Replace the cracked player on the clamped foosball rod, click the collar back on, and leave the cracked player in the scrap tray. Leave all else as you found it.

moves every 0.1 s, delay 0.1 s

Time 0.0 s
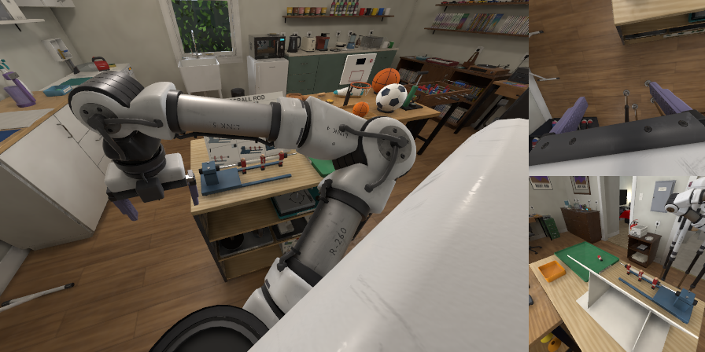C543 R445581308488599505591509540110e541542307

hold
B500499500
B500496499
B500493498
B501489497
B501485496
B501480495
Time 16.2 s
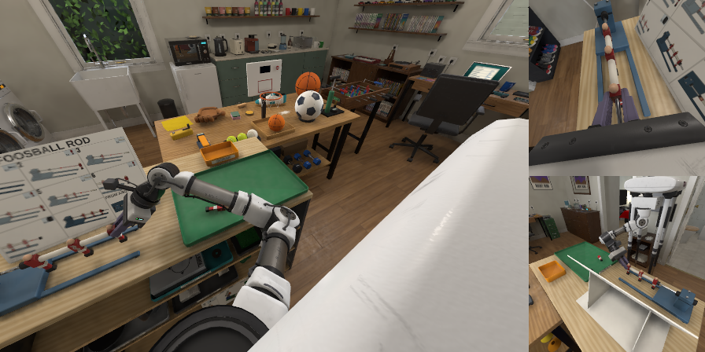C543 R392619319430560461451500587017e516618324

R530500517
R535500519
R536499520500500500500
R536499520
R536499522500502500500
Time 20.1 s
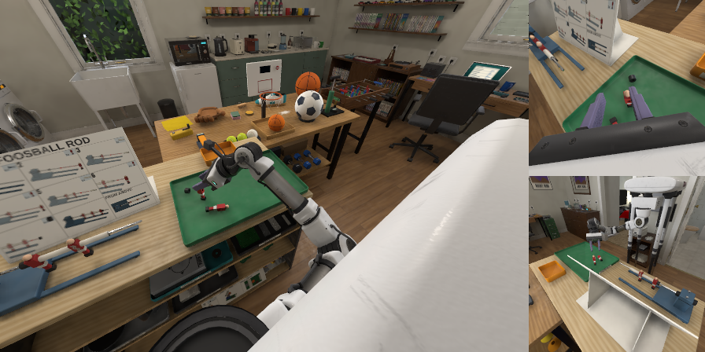C543 R443609359420560510512500599042e552617301

R457496466500484501500
R456497465500483500500
R456497465500483500500
R456497465499483500500e467497525
R456497466499483500500
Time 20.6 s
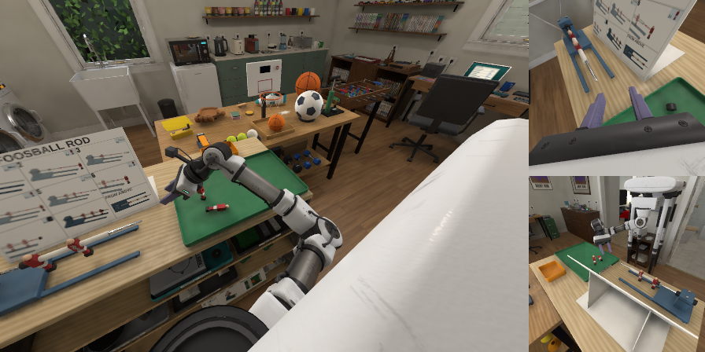C543 R419607340421560485481500598042e538615315

R456497466500483500500
R456498466500484501500
R457501467500485501500
R459505469500487500500
R462511474500491500500
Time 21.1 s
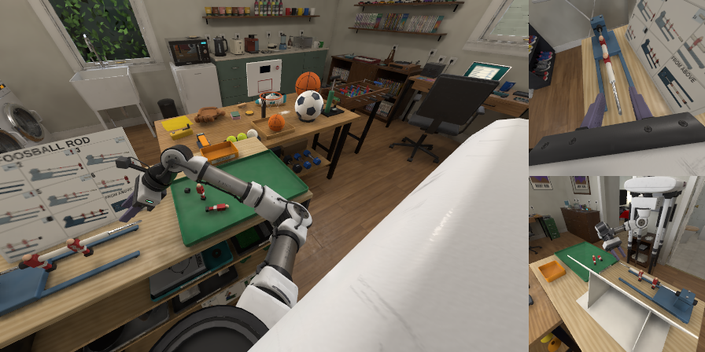C543 R397607323428560464455500590042e519612326

R467515478500495500500
R476515486
R486511491
R494506496500500501500
hold
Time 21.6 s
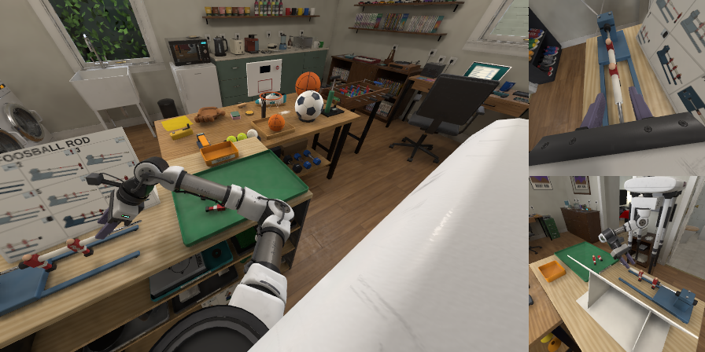C543 R387612316430559461451500587042e511613327

hold
hold
R497502499
R493505497
R488509494
R486511492500500500485
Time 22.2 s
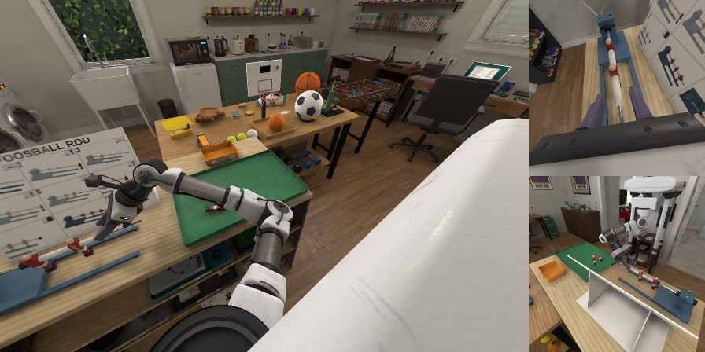C543 R385613315430559461451500587042e510614327

R487509493
R491507495
R495504497
hold
hold
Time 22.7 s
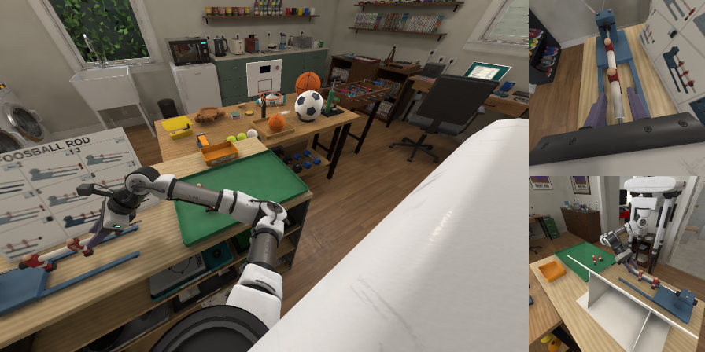C543 R380617312430559461451500587028e506615327

R500500500500500500473
hold
hold
hold
hold
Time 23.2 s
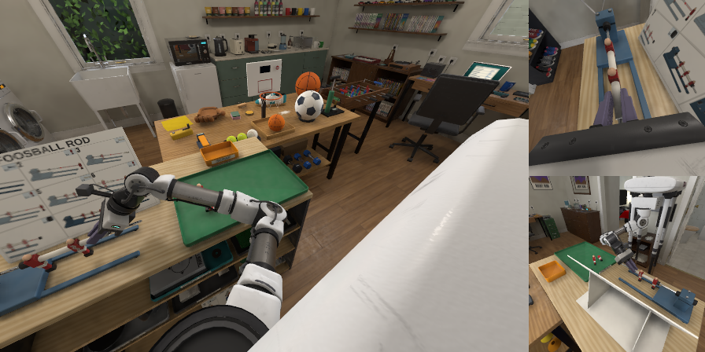C543 R380617312430559461451500587014e506615327

hold
R506500504
R513499507
R523499513
R530500516
R535500519
R536499520
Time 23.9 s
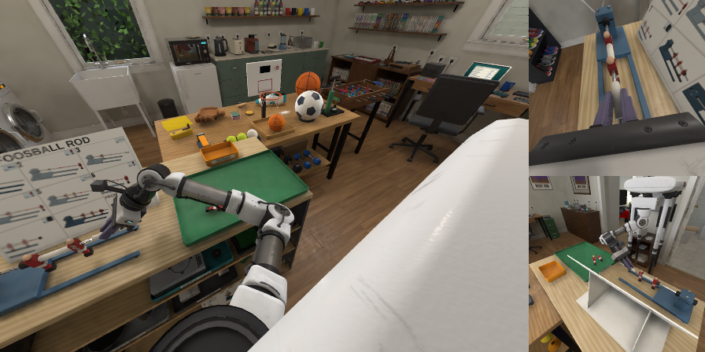C543 R388617317429559461451500587014e513617325

R536499520
R536500520
R536500520
R536500520
R537500520500501500500
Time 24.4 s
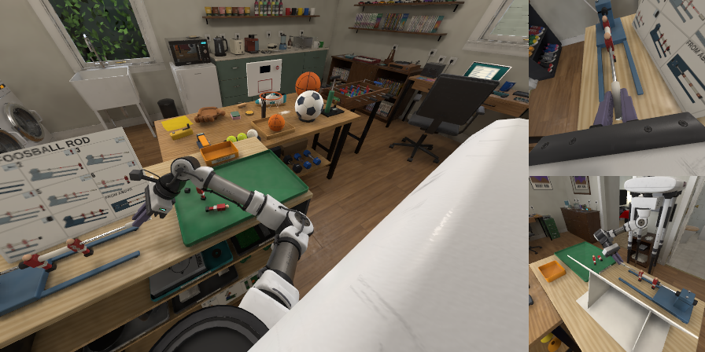C543 R408617328429559461451500587014e528619319

R538501519500503500500
R544504515500510499500
R548507510500517499500e539517462
R551511505500523500500
R548514503500525500500
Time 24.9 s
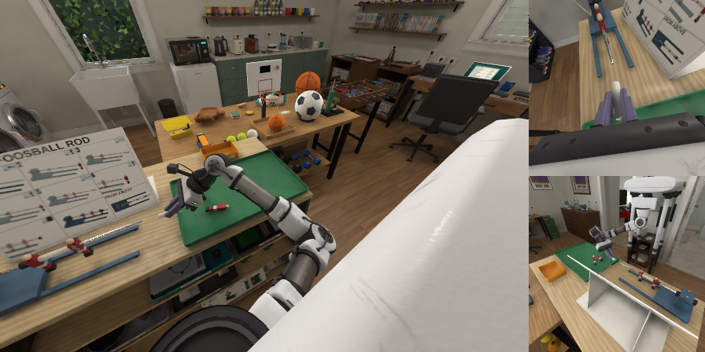C543 R429619335424559473467500594014e545625303

R541519502500523500500
R532522501500518500500
R521525501500511499500
R511525501499506499500
R504522500
